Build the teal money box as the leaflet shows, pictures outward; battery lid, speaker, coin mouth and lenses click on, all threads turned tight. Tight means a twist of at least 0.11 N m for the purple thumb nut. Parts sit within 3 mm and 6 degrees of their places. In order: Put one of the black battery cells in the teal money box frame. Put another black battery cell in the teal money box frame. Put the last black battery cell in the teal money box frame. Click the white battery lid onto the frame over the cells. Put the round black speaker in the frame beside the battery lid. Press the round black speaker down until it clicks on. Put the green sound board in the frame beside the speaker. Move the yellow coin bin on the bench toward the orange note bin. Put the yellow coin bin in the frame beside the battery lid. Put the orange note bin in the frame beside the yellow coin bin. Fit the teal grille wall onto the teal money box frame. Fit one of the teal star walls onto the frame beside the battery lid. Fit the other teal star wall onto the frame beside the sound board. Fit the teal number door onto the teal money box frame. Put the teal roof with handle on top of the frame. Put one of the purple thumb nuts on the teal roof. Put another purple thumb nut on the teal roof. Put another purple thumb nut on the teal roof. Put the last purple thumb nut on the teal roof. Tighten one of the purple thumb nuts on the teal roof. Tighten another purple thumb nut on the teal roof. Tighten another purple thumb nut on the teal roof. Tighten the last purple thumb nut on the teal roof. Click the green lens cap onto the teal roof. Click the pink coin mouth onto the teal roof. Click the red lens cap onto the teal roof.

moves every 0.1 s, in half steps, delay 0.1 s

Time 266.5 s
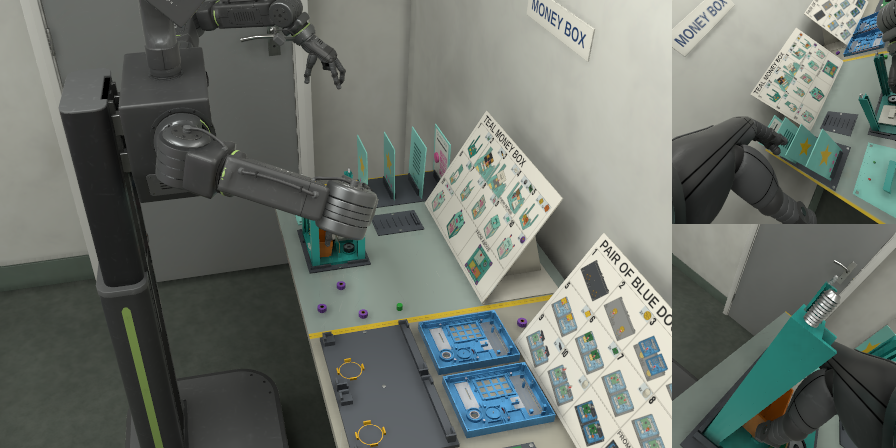C536 R486757605486599500473496596061t513502604i520577605m505576605r491534555l482533550e499681517 L487693683501600501405500530079t512509603i520416606m505417606r492466554l482466547e395662713

Li500493498m500493500l500500501
Lt500501500l500501502
Li500497499
Lt500499501
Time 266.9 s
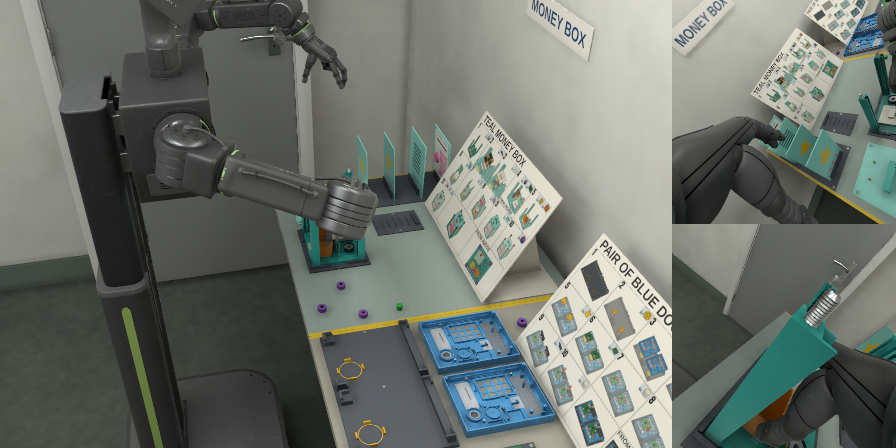C536 R486757605486599500473496596061t513502604i520577605m505576605r491534555l482533550e499681517 L487693683501600501405500530080t512512603i520410604m505410606r492466555l482467549e395662713

R498484497 L513504498502498499500t500488502i500506502m500506500
R499458496 L539514497503494498500t500487502i500512502m500511500
R504426485e505450479 L572526498508488497500t500487501i500512501m500511500
R511402470500502500500 L601536498511482495500t500488500i500510500m500511500
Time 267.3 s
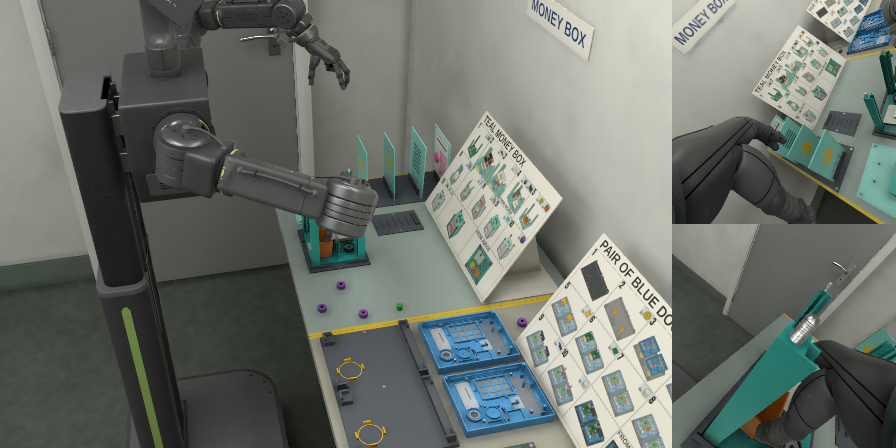C536 R486751604486599501473496596061t513502604i520577605m505576605r491534555l482533550e499678515 L492695683501600502404501527067t512500605i520421606m505420606r492466555l482467550e400661713

R519392450500506497500 L620544497514478495500t500490500i500509499m500511500
R526394428500508497500 L629548496515476494500t500488500i500511500m500512500
R535404410499510496500 L629552493517476493500t500486500i500511500m500512500
R540418396499512496500e451454398 L628556491520474493500t500488500i500512500m500512500e632494469
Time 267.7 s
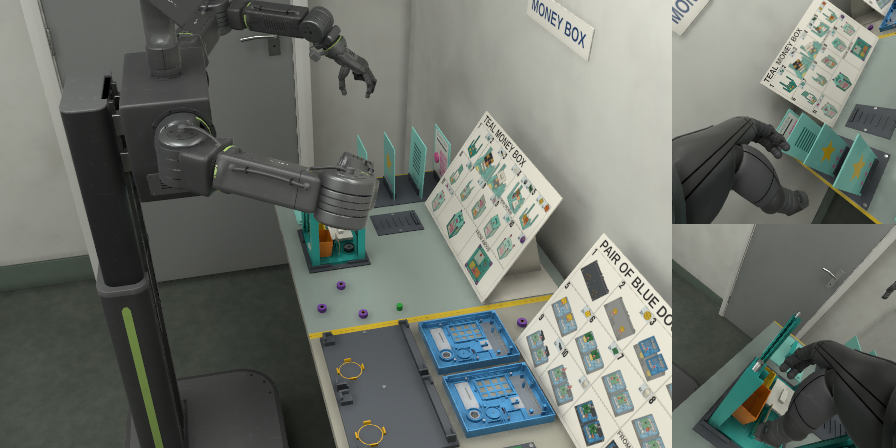C536 R491734594488599501477496597061t513502604i520577605m505576605r491534555l482533550e496667502 L513703684502599510401501514041t512486605i520433606m505433606r492466555l482467550e420658712

R543426390499514496500 L627560489520472493500t500490500i500512500m500512500e640500456
R543430387499518496500 L627564489523468494500t501498499i500503499m500503499e639504444
R545432386499522496500 L625568486523466494500t501500500i500502500m500502500
R545432386497530495500 L618572481525466494500t500500499i500501500m500502500
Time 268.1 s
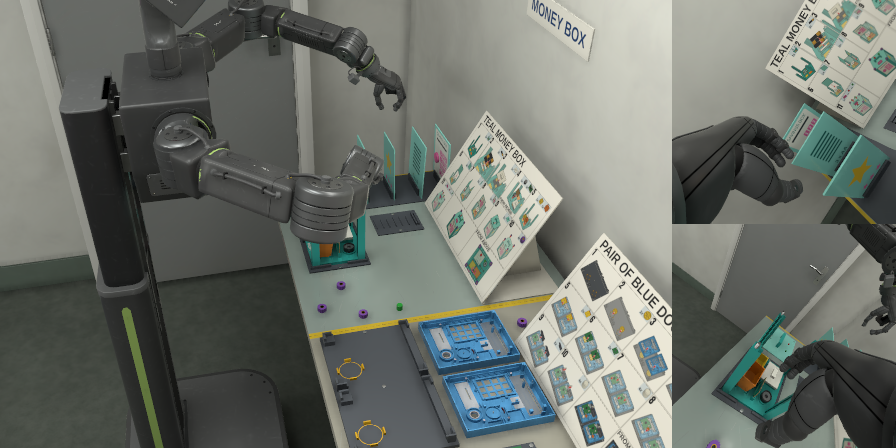C536 R498722576491600502486496599061t513502604i520577605m505576605r491534555l482533550e485661485 L534714682501598522400502498025t513479604i520441605m505441605r492466555l482467550e442659704

R545432386497536495500 L603568479524468496500t500495499i499505500m500505499
R543434390497540495500 L579560481522472497500t500499500i500502500m500502500
R539438395498544497500 L553542485515478497500t500499500i500501499m500501499
R536442404498546497500 L526524492t500495499i500503499m500503499r500500499l501500499
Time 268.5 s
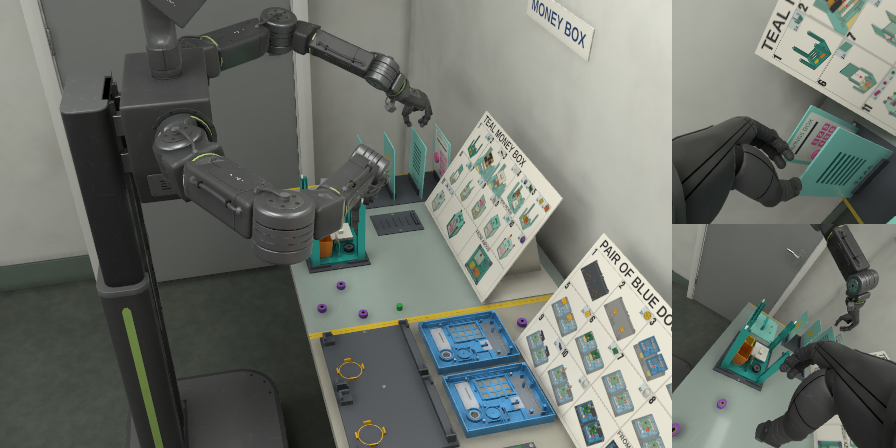C536 R506711558495600503508498600061t513502604i520577605m505576605r491534555l482533550e471659471 L549724680498594533402504481020t513477604i520444605m505445605r492466555l482467550e460664691

R533446411498548497500 Lt500501500i500501500m500501500r500501501l501500500
R532450419496548498500 Lt500497500i500502500m500502500r500501500
R529452423496548498500 Lt501494498i500503499m500503499r500500498l500500498
R529454426496548498500 L498500501502500499500t500501501i500499501m500499501r499500500l500500501
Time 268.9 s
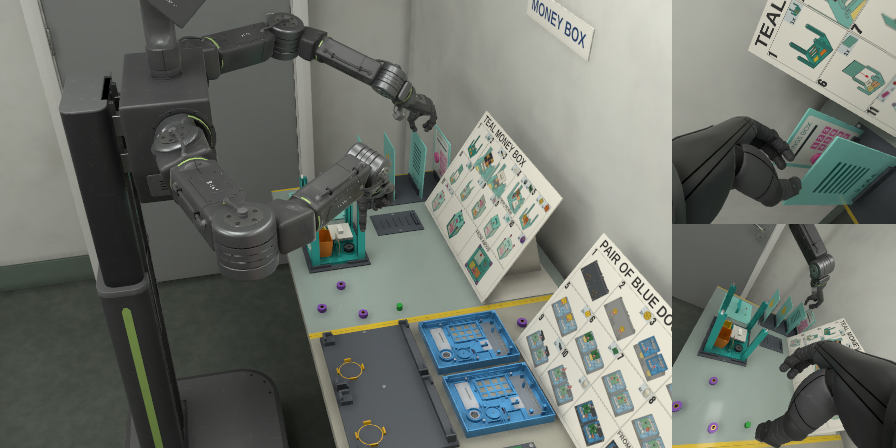C536 R512703544497600503535498594061t513502604i520577605m505576605r491534555l482533550e459659464 L551725679498594534402505479014t513474604i520446605m505447605r492466555l482467549e461665689

R528456429496548498500 Lr500500501l500500501
R528456429495550496500 Li500498501m500497501
R527458430495550496500
R527458430496548498500
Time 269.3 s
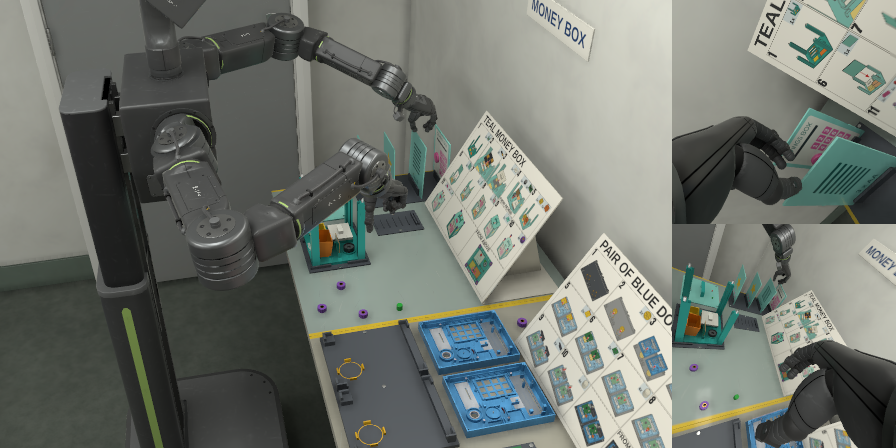C536 R517696532499600501560500580061t513502604i520577605m505576605r491534555l482533550e451660461 L551726679498594535402505479018t513476605i520445605m505445605r492466556l482467550e462665689

R525474438496542498500
R518498453497532500500
R511514470499522498500
hold
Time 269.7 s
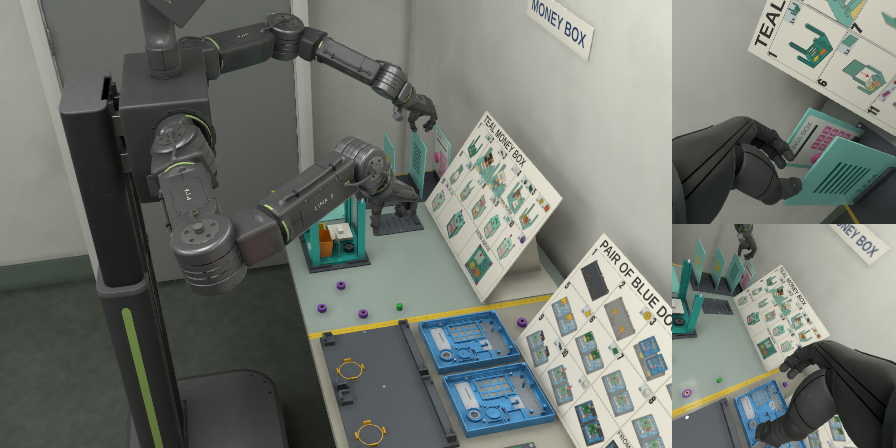C536 R521694523499600501575500566061t513502604i520577605m505576605r491534555l482533550e448661460 L551726679498594535402505479018t513476605i520445605m505445605r492466556l482467550e462665689

R499508496
hold
hold
hold
hold
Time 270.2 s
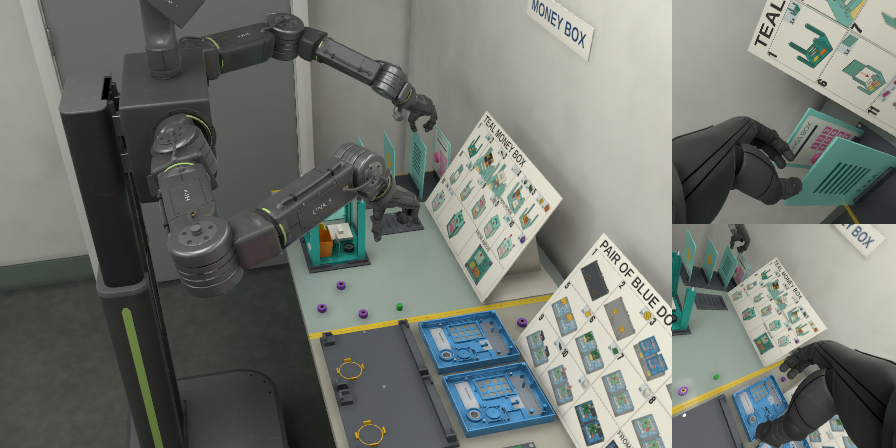C536 R521695522500600500576500564061t513502604i520577605m505576605r491534555l482533550e447662459 L551726679498594535402505479018t513476605i520445605m505445605r492466556l482467550e462665689

hold
R497498502 L497498502
R495498503 L498498504
hold
R497498502
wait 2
L496514501
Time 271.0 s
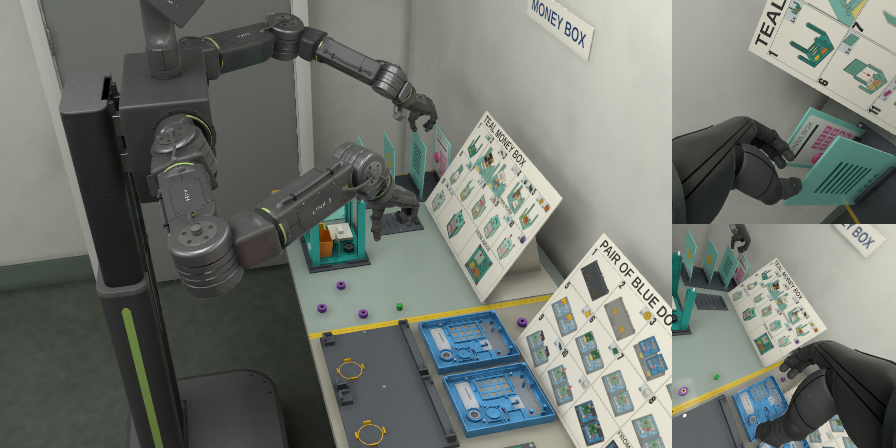C536 R521695522500600500576500564061t513502604i520577605m505576605r491534555l482533550e447662459 L551725680498594535402505479018t513476605i520445605m505445605r492466556l482467550e461665689

L494528502498500501500
L495536503
L497536502
L498532501500502500500
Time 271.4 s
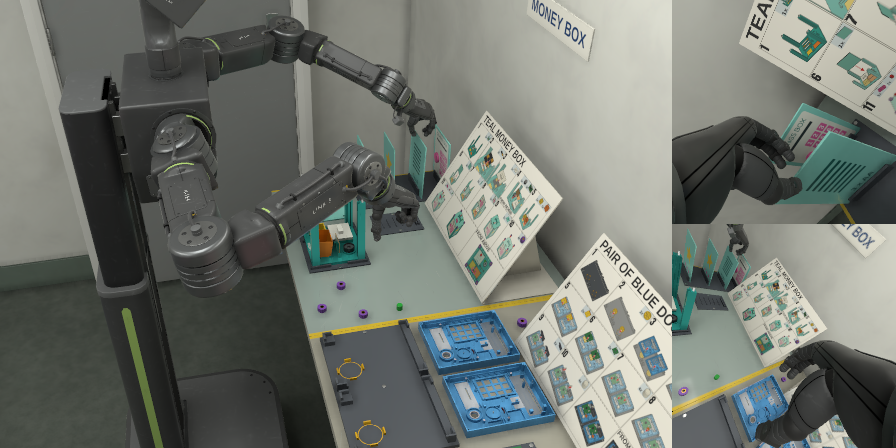C536 R521695522500600500576500564061t513502604i520577605m505576605r491534555l482533550e447662459 L551731680497594534402505479018t513476605i520445605m505445605r492466556l482467550e462668689

L497528500
L496518501
hold
hold
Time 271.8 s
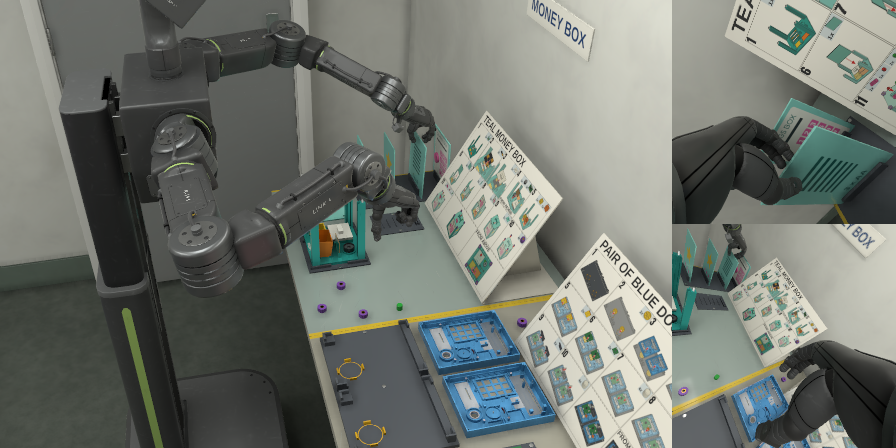C536 R521695522500600500576500564061t513502604i520577605m505576605r491534555l482533550e447662459 L551734680497594534402505480018t513476605i520445605m505445605r492466556l482467550e462670688

hold
Lt500494500i500505500m500505500
hold
Lt500494500i500505500m500505500
Lt500495500i500506500m500505500
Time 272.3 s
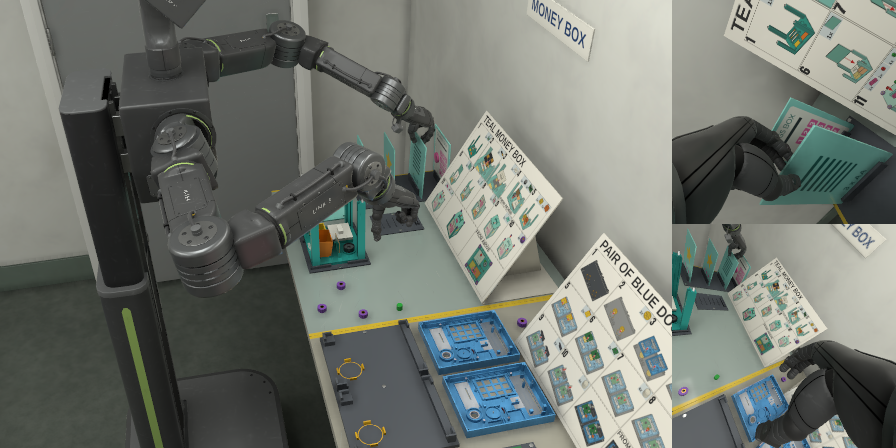C536 R521695522500600500576500564061t513502604i520577605m505576605r491534555l482533550e447662459 L550734680497594534402505480009t513471605i520450605m505450605r492466556l482467550e462670688

Lt500495500i500505500m500505500
Lt500495500i500506500m500505500
Lt500495500i500506500m500505500
Lt500497499i500502499m500501499
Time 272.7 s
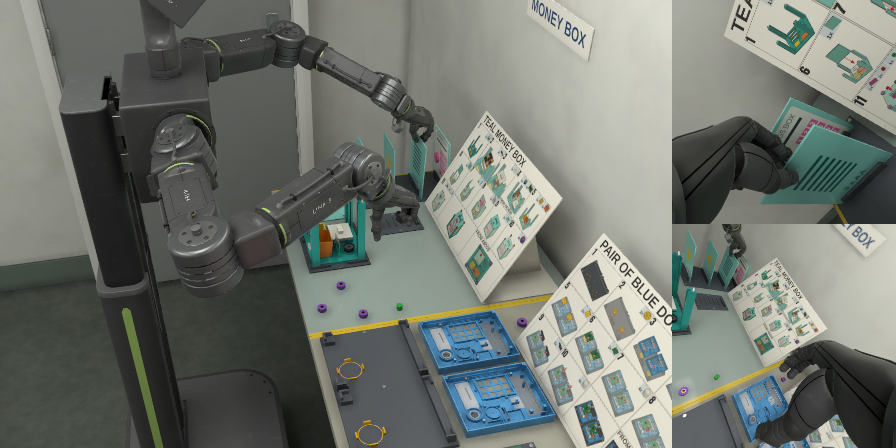C536 R521695522500600500576500564061t513502604i520577605m505576605r491534555l482533550e447662459 L550734680497594534402505480001t513468605i520455606m505454606r492466556l482467550e462670688

L498500501t501491497i499503498m500503498r500500498l500500499
Lt501486494i498505497m500505497l500500498
Lt501486494i498506497m500506497r500500497
Lt501486494i498508497m499507496l501500498
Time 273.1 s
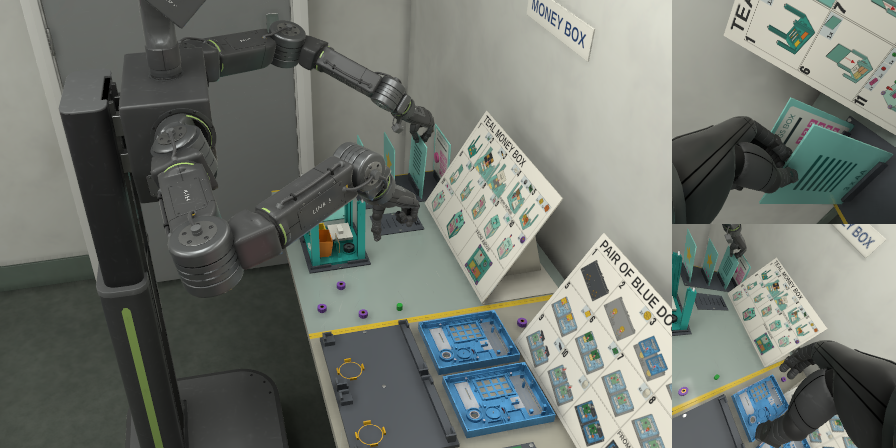C536 R521695522500600500576500564061t513502604i520577605m505576605r491534555l482533550e447662459 L551734680497594534402505480000t513466604i520455605m506454605r492466553l482467548e462670688

Lr500500498l501500498
Lm499507497r500500498
Lr500500498l500500498
hold
L497496500r500500498l500500498
L497480500e500484500
L497460500r500500498l500500498
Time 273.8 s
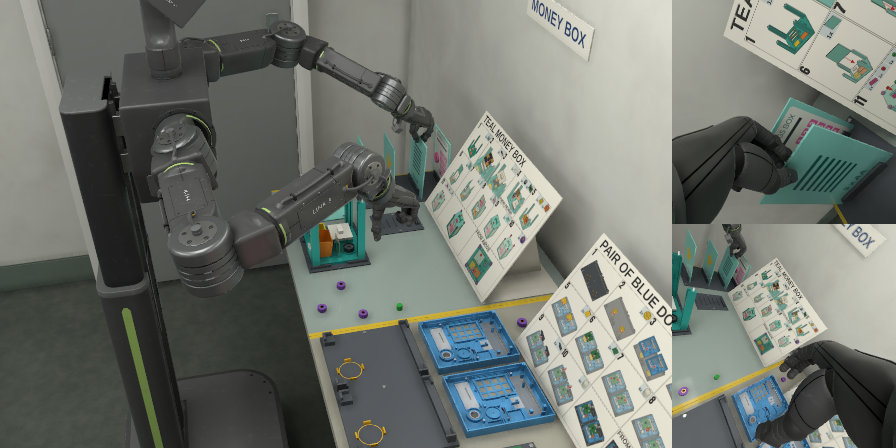C536 R521695522500600500576500564061t513502604i520577605m505576605r491534555l482533550e447662459 L551734680497594534402505480000t512466604i520455605m505455605r492467550l482467545e462669688

L498438501
L497422502
L497400502r499499499l500499499
L496382501
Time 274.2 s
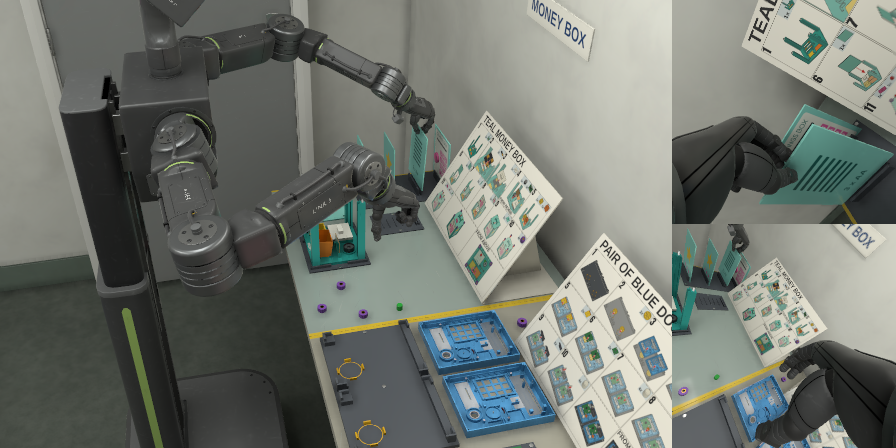C536 R521695522500600500576500564061t513502604i520577605m505576605r491534555l482533550e447661459 L551724680498594534402505480000t512466604i520455605m505455605r492467549l482467544e461663690

L492368496500504500500e485438510
L485366493500512500500e482438513
L474380487500524500500t502486495r500499499l500499500e469444522
L461398479500536500500
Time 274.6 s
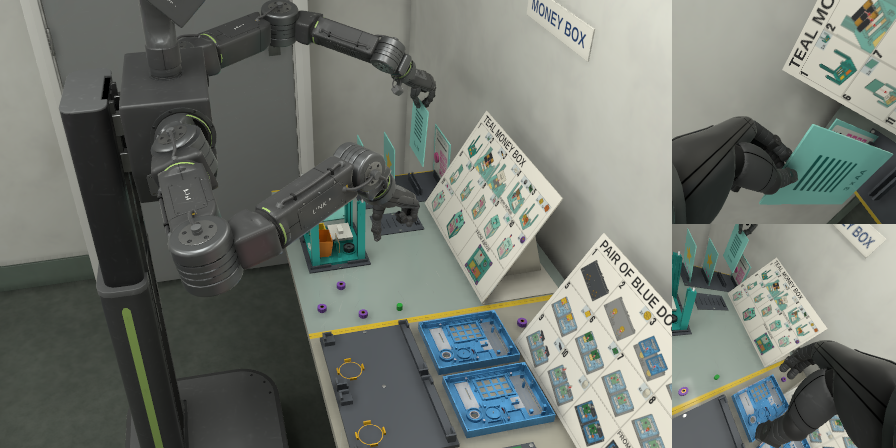C536 R521695522500600500576500564061t513502604i520577605m505576605r491534555l482533550e447662459 L550703679499594534401505484000t512466604i520455605m505455605r491466548l482466543e457653693

L454424476500542500500
L450444474500546500500
L450460474500548500500
L449472472500548500500
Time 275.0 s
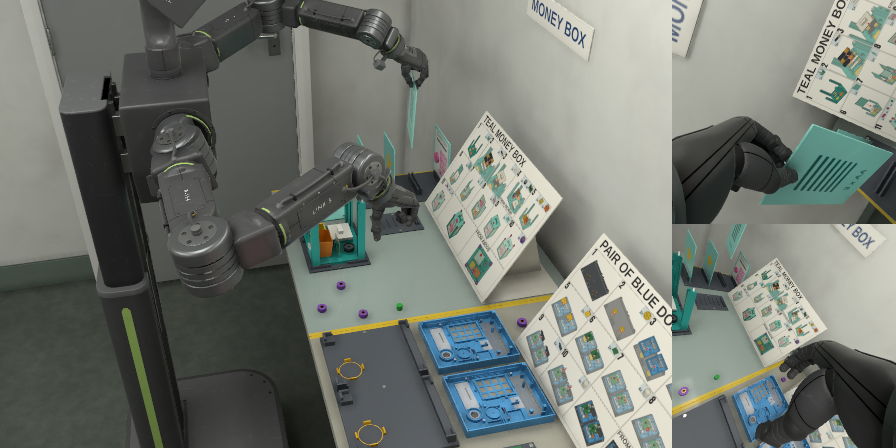C536 R521695522500600500576500564061t513502604i520577605m505576605r491534555l482533550e447662459 L543691675508594534400505507000t513466604i520455605m505455605r492465547l482465543e448650699

L449478472498550501500
L449484472498550501500
L449488472498550501500
L449490472499548498500
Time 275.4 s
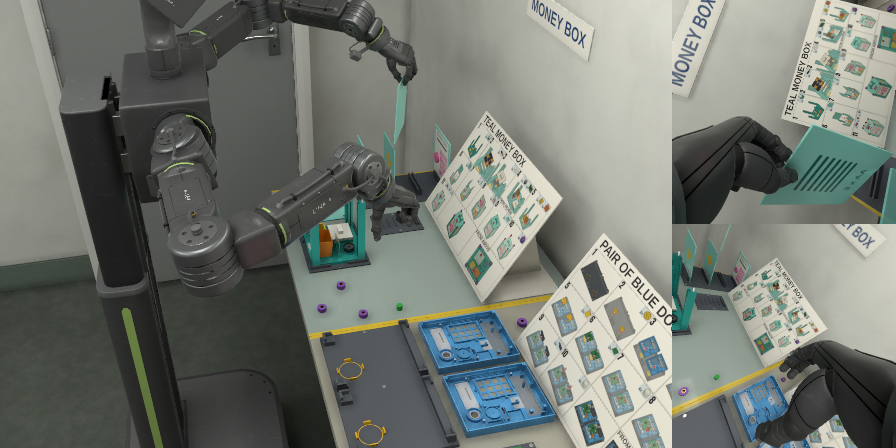C536 R521695522500600500576500565061t513502604i520577605m505576605r491534555l482533550e447662459 L535687670516594531406505535000t513466604i520455605m505455605r492465547l482465543e440650704

L450494474499548498500
L450494474500548500500
L450494474498550501500e464504515
L449496472498550501500
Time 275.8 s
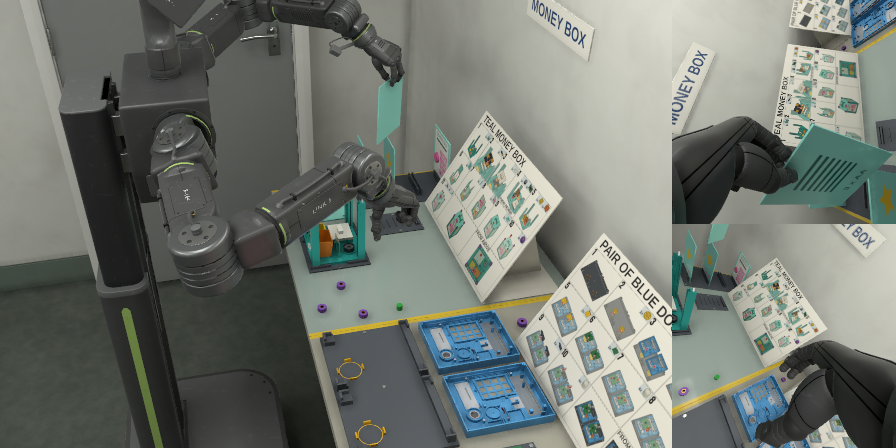C536 R521695522500600500576500564061t513502604i520577605m505576605r491534555l482533550e447662459 L527685665525594525420505559000t513466604i520455605m505455605r492465547l482465543e434652707

L450496474498548501500
L450494474498548501500
L452494473497548500500
L452494473497550500500
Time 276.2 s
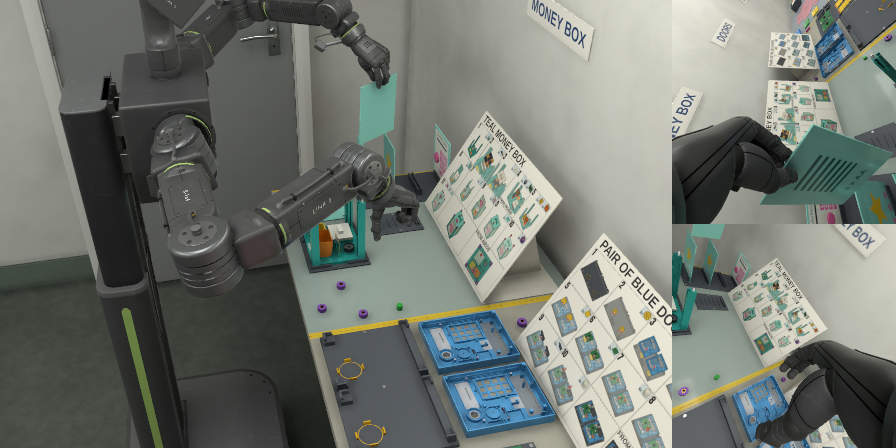C536 R521695522500600500576500564061t513502604i520577605m505576605r491534555l482533550e447662459 L519685661530594517439505579000t513466604i520455605m505455605r492465547l482465543e429653709

L452496473500550500500
L450494474500550500500
L450494474498548501500
L452494473498548501500
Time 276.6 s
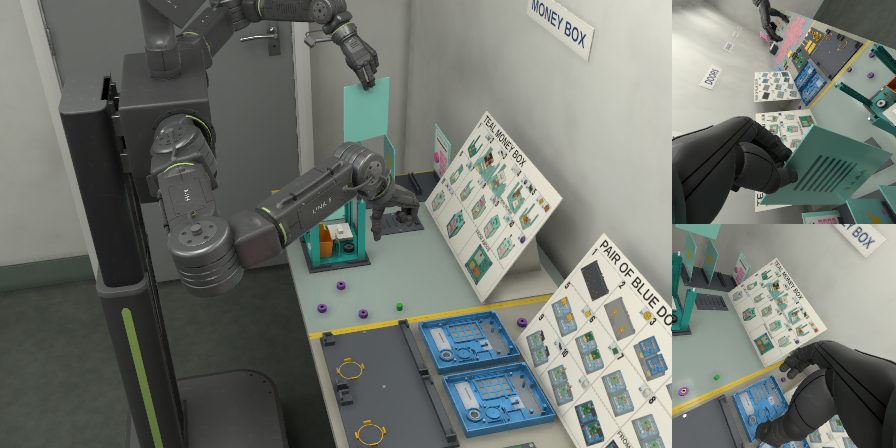C536 R521695522500600500576500564061t513502604i520577605m505576605r491534555l482533550e447662459 L512684656534594508464505593000t513466604i520455605m505455605r492465547l482465543e426655710

L453496474498548501500
L453494474498550501500e498500501
L453494474498550501500
L452494473498550501500
